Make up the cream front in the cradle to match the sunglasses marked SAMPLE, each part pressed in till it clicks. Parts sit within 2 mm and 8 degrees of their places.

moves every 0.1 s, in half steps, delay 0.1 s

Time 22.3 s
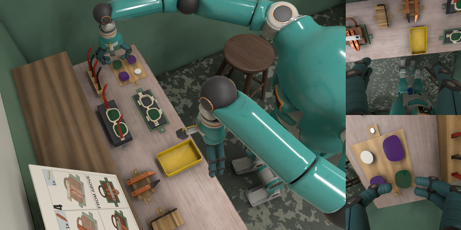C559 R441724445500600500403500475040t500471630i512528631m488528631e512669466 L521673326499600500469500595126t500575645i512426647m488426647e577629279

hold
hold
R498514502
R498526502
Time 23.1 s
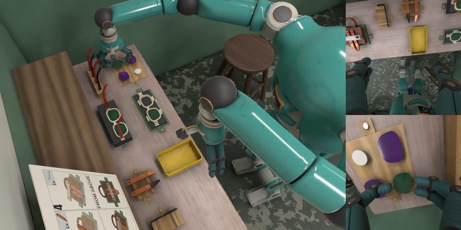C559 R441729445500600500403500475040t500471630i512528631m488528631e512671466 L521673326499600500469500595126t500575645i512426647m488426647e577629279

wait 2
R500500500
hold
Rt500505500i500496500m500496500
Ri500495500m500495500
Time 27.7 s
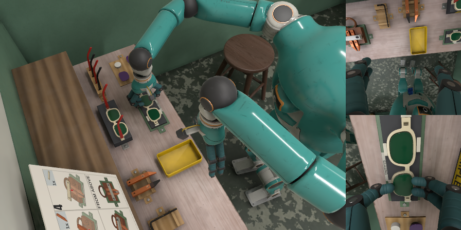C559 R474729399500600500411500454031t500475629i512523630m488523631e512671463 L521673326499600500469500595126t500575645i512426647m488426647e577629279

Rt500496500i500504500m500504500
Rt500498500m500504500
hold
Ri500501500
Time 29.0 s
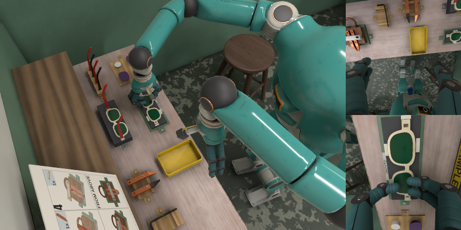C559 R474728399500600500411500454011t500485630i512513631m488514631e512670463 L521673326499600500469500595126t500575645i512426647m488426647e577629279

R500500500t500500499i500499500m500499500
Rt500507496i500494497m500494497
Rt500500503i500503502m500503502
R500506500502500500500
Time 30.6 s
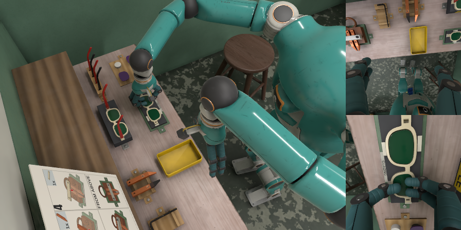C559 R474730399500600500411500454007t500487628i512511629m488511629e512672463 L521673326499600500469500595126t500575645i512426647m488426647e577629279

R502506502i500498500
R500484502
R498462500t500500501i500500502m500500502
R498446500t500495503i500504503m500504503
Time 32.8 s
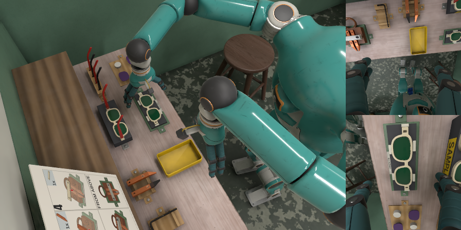C559 R474719399501600500411501454126t500426645i512574647m488573647e512667463 L521673326499600500469500595126t500575645i512426647m488426647e577629279

R489498515479518508500t500510499i500490499m500490499
R485498517475520508500t500506499i500490499m500490499e522496556
R485498517475520508500t500505500i500489500m500489500
R487498517475520510500t500505500i500488500m500488500
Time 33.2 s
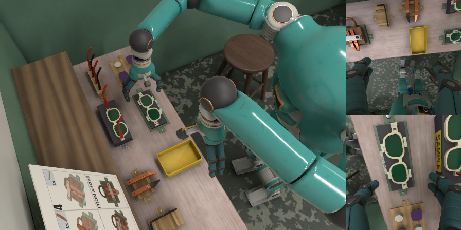C559 R471718402493599484406488468100t500441645i512558647m488558647e515667473 L521673326499600500469500595126t500575645i512426647m488426647e577629279

R487498515475520510500t500506500i500488500m500487500
R487498515475520510500t500507500i500488500m500488500
R487500515475522510500t500508500i500488500m500488500
R485500517473522510500t500509500i500488500m500488500
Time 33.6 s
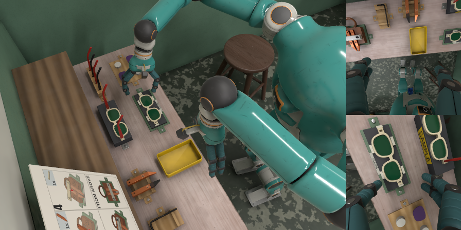C559 R468718405484594471404478483082t500446645i512546647m488545646e521667484 L521673326499600500469500595126t500575645i512426647m488426647e577629279

R485500517473520508500t500509500i500488500m500488500
R485500515475520508500t500509500i500488500m500488500
R487500515475520510500t500510500i500488500m500488500
R487498515475520510500t500512500i500488500m500488500
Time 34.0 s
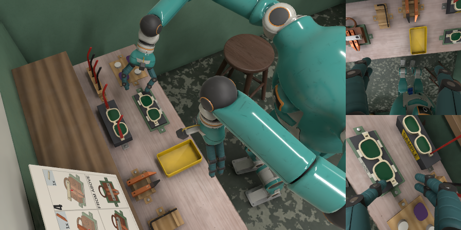C559 R464717408470584456405469506055t500458645i512530647m488529647e527668493 L521673326499600500469500595126t500575645i512426647m488426647e577629279

R487498517475522510500t500512500i500490500m500493500
R487500515475522510500t500512500i500495500m500495500
R485500515475520510500t500512500i500496500m500496500
R485500515475520510500t500506500i500499500m500499500
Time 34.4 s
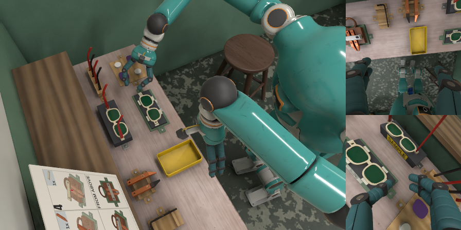C559 R461717411456572447410465527030t500472646i512518647m488519647e534667500 L521673326499600500469500595126t500575645i512426647m488426647e577629279

R485500515475522510500t500509497i500490497m500490497
R485500515475522510500t500503500i500499500m500499500
R487500515475520510500t500508497i500494498m500494498
R487500515475520510500t500518493i500488495m500488495
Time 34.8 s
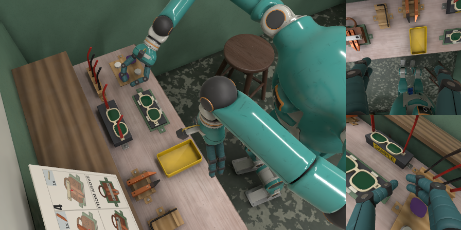C559 R457716414443558442418466546014t500482644i512512645m488513645e538666504 L521673326499600500469500595126t500575645i512426647m488426647e577629279

R485498513475520510500t500501500i500501500m500501500
R485500511475522510500t500495503i500506502m500506502
R485500511475522510500
R483498511473522510500m500505502
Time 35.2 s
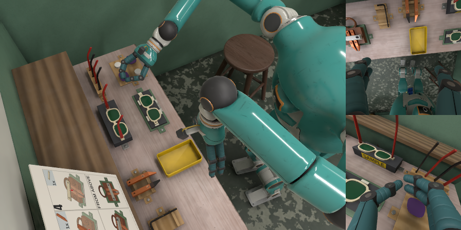C559 R454716417431543442429470563006t500487643i512511645m488511645e541673507 L521673326499600500469500595126t500575645i512426647m488426647e577629279

R483498513475520510500
R483500513475520510500
R481500511475522510500e523600488
R481500509475522510500e522602478
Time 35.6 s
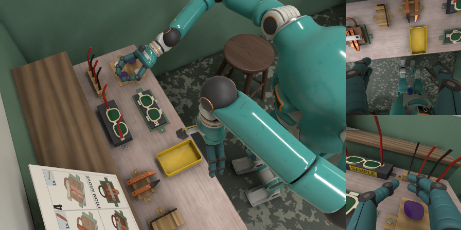C559 R450715420420527447441479578015t500483645i512515646m488516647e546691508 L521673326499600500469500595126t500575645i512426647m488426647e577629279

R481498507475522512500e523604468
R477500506475522512500
R473500506475520510500
R466506501479516508500
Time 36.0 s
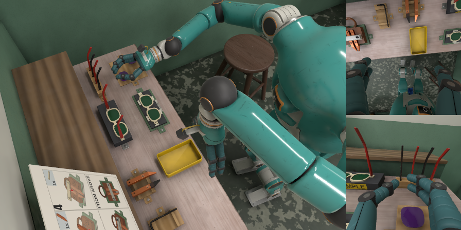C559 R446714423410512457456491589015t500483645i512515646m488516647e550713501 L521673326499600500469500595126t500575645i512426647m488426647e577629279

R460508493485512507500
R463508487492508503500e493548441
R469508488
R483506493
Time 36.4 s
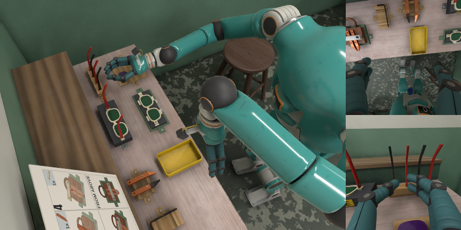C559 R438716423406503465465500594015t500483645i512515646m488516647e550726489 L521673326499600500469500595126t500575645i512426647m488426647e577629279

hold
hold
hold
R486498503
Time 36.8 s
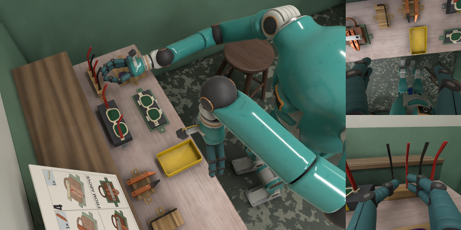C559 R436717422406503466466500594015t500483645i512515646m488516647e549727487 L521673326499600500469500595126t500575645i512426647m488426647e577629279

R470496504
R468496501
R474500496
R479500492
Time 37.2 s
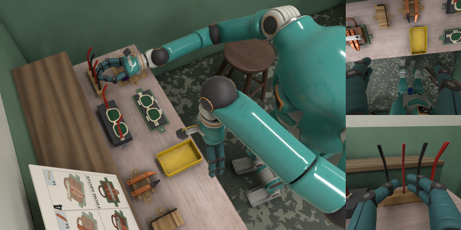C559 R430716423406503466466500594015t500483645i512515646m488516647e546726485 L521673326499600500469500595126t500575645i512426647m488426647e577629279

R483502493500498500500
R488500495
R496500500
hold
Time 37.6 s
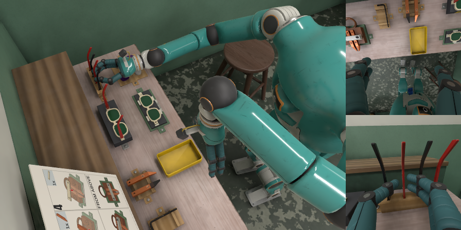C559 R427716421406503465465500594015t500483645i512515646m488516647e543725483 L521673326499600500469500595126t500575645i512426647m488426647e577629279

hold
Rt500503500i500497500m500496500
Rt500504500i500496500m500495500
Rt500504500i500496500m500495500
Rt500504500i500496500m500495500
Rt500504500i500496500m500495500
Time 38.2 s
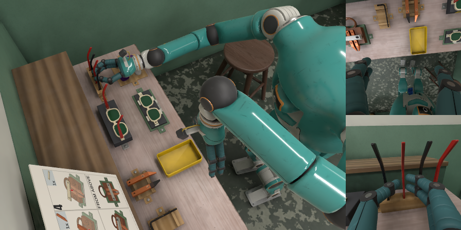C559 R427716421406503465465500594008t500486645i512512646m488512647e543725483 L521673326499600500469500595126t500575645i512426647m488426647e577629279

Rt500504500i500496500m500495500
Rt500504500i500495500m500495500
Rt500499500i500495500m500500499
Rt500508497i500495498m500493497
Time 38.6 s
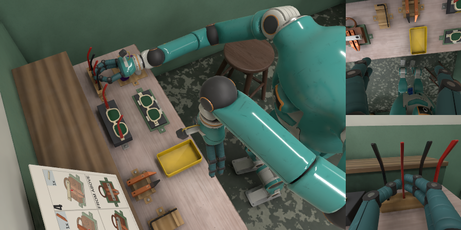C559 R427716421406503465465500594002t500489646i512509647m488508647e543725483 L521673326499600500469500595126t500575645i512426647m488426647e577629279

Rt500523487i500484491m500481490
Rt500536475i500475484m500471483
Rt500537472i500472482m500469481
Ri500471482
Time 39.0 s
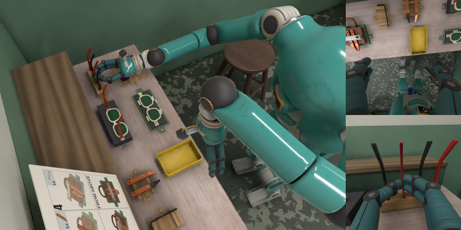C559 R427716421406503465465500594000t500491645i512506646m488506646e543725483 L521673326499600500469500595126t500575645i512426647m488426647e577629279

hold
Rt500535474
Rm500469480
hold
R500498500
R500484500
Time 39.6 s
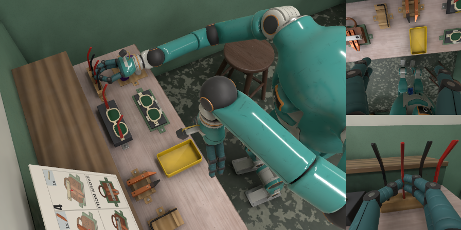C559 R427716421406503465465500594000t500492644i512506646m488506646e543725483 L521673326499600500469500595126t500575645i512426647m488426647e577629279

R504470502
R512462505
R521462508e502478528
R551476520e527490542
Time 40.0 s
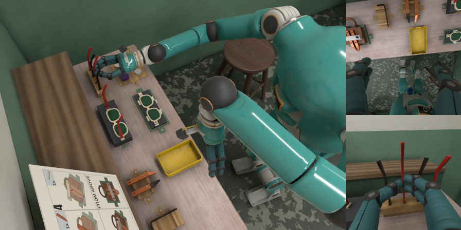C559 R429710422406503465465500594000t500492644i512506646m488506646e542722486 L521673326499600500469500595126t500575645i512426647m488426647e577629279

R580490524e552504548
R591498497500502500500e552518530
R587496463500502498500e534528501
R577500436e516538475
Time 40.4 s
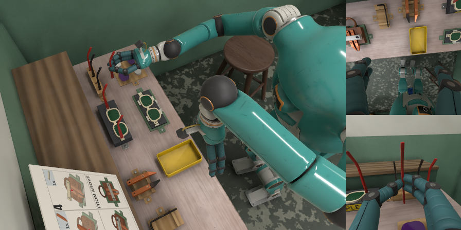C559 R443707424406503465465500594000t500492644i512506646m488506646e551722494 L521673327499600500469500595126t500575645i512426647m488426647e577629279

R570500425502502498500e503540460
R569498419502502496500e496540448
R566496421e495538441
R569498419502500498500e495538435
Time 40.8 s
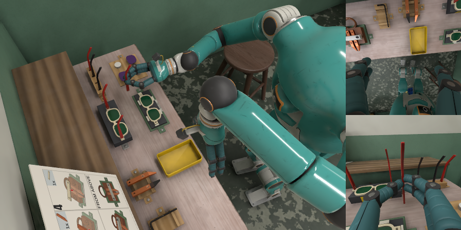C559 R460707407406506467467500594000t500492644i512506646m488506646e552730486 L521673326499600500469500595126t500575645i512426647m488426647e577629279

R569500419502502496500e496538429
R566498421e498534424
R568500421502500496500e500532420
R560500430e502528426
